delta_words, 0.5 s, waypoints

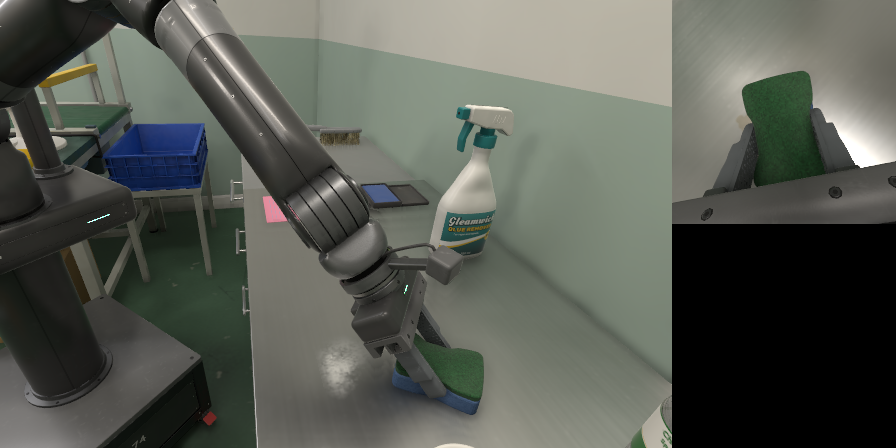R 136 337 268, 61 76 -24, -36 0 -93, 51. Camera 359, 3 50 87, 100 -5 0

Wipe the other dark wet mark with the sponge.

R right 25 up 19 away 73 tipaway 0 close 1
